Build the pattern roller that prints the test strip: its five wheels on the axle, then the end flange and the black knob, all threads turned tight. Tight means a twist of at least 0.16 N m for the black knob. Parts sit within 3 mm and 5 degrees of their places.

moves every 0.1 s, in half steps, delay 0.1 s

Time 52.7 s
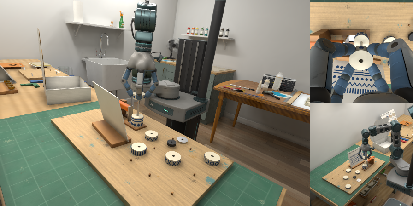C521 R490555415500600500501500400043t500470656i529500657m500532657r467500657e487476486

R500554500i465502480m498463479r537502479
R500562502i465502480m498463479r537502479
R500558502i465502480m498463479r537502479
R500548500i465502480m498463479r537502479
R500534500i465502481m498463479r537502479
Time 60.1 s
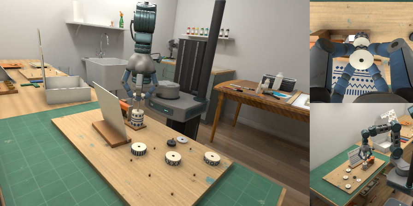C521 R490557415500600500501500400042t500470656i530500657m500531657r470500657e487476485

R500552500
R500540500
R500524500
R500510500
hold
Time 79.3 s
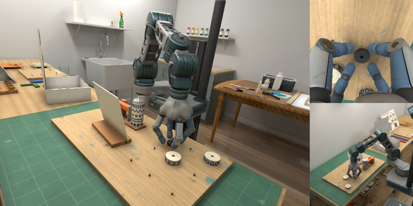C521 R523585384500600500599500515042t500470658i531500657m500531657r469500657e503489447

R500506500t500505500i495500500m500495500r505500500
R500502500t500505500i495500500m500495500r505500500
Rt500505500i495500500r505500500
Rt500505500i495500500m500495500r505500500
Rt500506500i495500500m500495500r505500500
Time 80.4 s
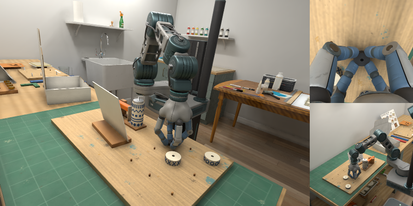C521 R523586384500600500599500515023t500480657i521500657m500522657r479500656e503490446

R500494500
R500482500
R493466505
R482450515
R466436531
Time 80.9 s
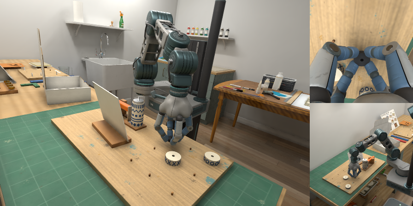C521 R522581385500600500599500515023t500480656i521500657m500522657r479500656e503489448

R450424547500498500500
R437420557
R430422562502498502500
R426428567502496502500
R423434569
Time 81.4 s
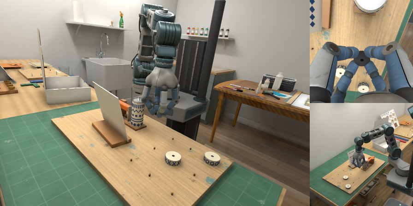C521 R508561398500600499599500516023t500480656i521500657m500522657r479500656e494480465

R422446567502498500500
R431462558502498500500
R448480546
R466494531
R480502517
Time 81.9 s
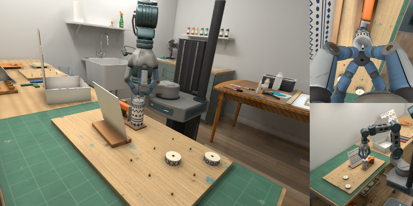C521 R491551413500600499598500518023t500480656i521500657m500522657r479500656e487477484

hold
hold
hold
R500502500
R498506500
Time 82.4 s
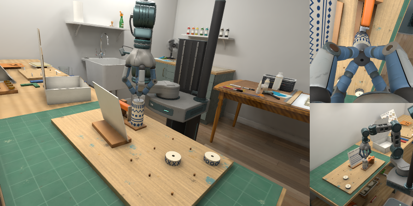C521 R489551414500600500598500518023t500480656i521500657m500522657r479500656e486476486

R498508502
R500510500
R502510500
R500510500
R500506500t500522488i466501477m500465477r533501479
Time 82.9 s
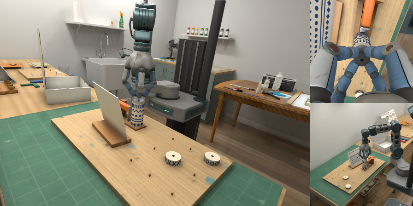C521 R489554414500600500598500518023t500480656i521500657m500522657r479500656e486476486

hold
hold
R500502500t500519489i469501480m500468479r530501481
R500504500t500516492i473501485m500473484r525501486
R500506500t500513494i477501488m500476487r522501489
R500506500t500512494i480501489m500479489r519501490
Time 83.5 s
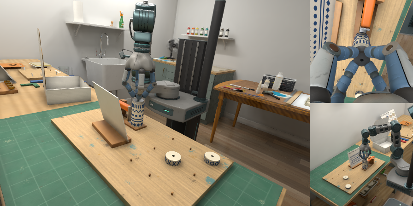C521 R489555415500600500598500518023t500480657i521500657m500522657r479500657e486476485

R500504500500506500500t500511495i482501490m500481490r517501491
R500502500500516500500t500510495i483501491m500483491r516501492
R500502502500532500500t500509496i484501492m500484492r515501493
R500502502500550500500i485501492r514501493
R500502502500576500500i485501493m500485493r513501494
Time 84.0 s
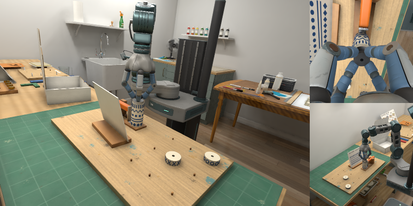C521 R489556414500600500600500506024t500479657i522500657m500523657r478500657e486476485

R500502502500600500500t500508496i486501493r513501494
R500502502500612500500t500508497i486501494r513501494
R500502500500614500500
R500502500502614500500i486501494m500486493r512501494
R500502500502614500500i486501494r512501495e496504499
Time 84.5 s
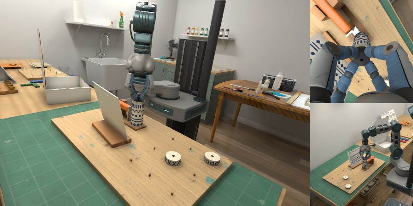C521 R489556415500600499570500428025t500479657i522500657m500523657r478500657e487476486

R502502500500614500500i486501494r512501495
R502502502500614500500i487501494r512501495
R502502500500614500500
R500502500500614500500
R500502500500614500500
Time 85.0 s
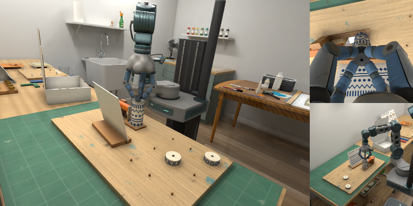C521 R489556415500600500474500403025t500479657i522500657m500523657r478500657e487476485

R502502498500612500500
R500502498500612500500
R500502498498614500500
R500502498500614500500
R500502498500614500500
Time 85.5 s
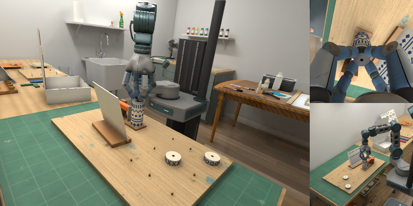C521 R490556414500600500404500472025t500479657i522500657m500523657r478500657e487476485

R500502498500614500500
R500502498498614500500
R500502500500614500500e496502501
R498502500500608500500
R498502500500576500500
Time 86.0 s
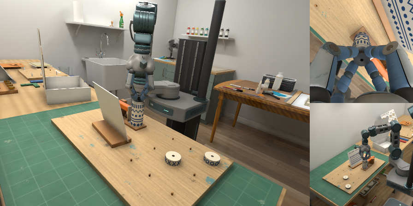C521 R490556414500600500427500568025t500479657i522500657m500523657r478500657e487476485

R500502500500540500500
R500502500500522500500
R500502500500518500500
R500502500500518500500
R500502500500518500500
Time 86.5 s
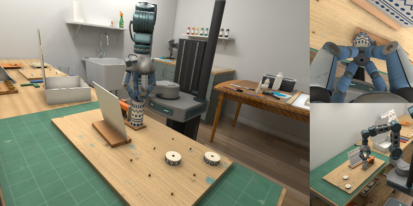C521 R489556414500600500462500592025t500479657i522500657m500523657r478500657e487476485

R500502500500518500500
R500502500500520500500
R500502500500520500500
R496500499500518500500
R494500499500518500500i487501494m500487494r513501494e520496495
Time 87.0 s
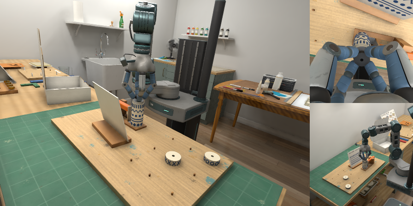C521 R489556414500600500479501598025t500479657i522500657m500523657r478500657e487476485

R498502500500520500500e544496496
R502502502502526502500e562500496
R502502502502532502500e574506492
R500502502500534502500e579506489
R500502502500524502500e559504492
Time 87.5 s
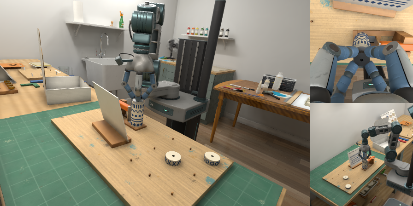C521 R489556414501600500501500600025t500479657i522500657m500523657r478500657e499476484

hold
hold
hold
R500500502500492500500t500505497i491500496m500491496r508500496
R500502502500484500500t500501499i498500499m500498499r502500499e508500499
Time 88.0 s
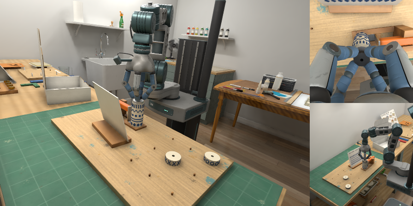C521 R489556414500600500511500599025t500479657i522500657m500523657r478500657e506476483

R500502502500468500500t500498500i502500500m500502500r498500500
R500500502502450500500t500497500i504500500m500504500r496500500
R498500500500420500500t500493500i505500500m500506500r494500500
R498500500500398500500t500493500i505500500r494500500
R500500500500386500500t500496500i503500500m500502500r497500500
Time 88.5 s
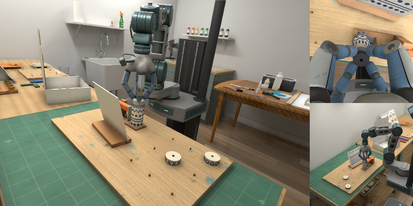C521 R489556414500600500473500596032t500475657i525500657m500526657r474500657e506476483

R500500500500384500500
R500500500500384498500m500499500
R500500500500384498500
R500500500500384500500
R500500500500386500500
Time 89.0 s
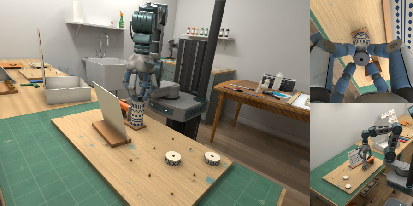C521 R489556415500600500403500526038t500471657i528500657m500528657r471500657e500476484

R500500500500386500500
R498500500500384500500
R500500500500384500500
R500500500500384500500
R500500500500384500500
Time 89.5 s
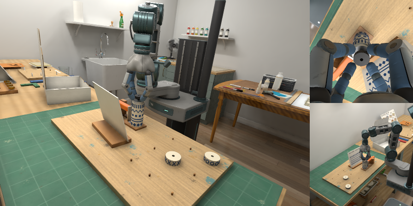C521 R489556415500600500430500429038t500471657i528500657m500528657r471500657e495475485

R500500500500384500500
R500500500502384500500
R500500500502384500500
R500500500500386500500
R500500500500386500500
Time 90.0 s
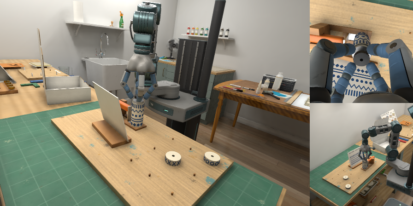C521 R489556415500600500527500404038t500471657i528500657m500528657r471500657e492475485

R500498500500384500500
R500500500500384500500
R500500500500384500500
R500500500500384500500
R500500500500384500500
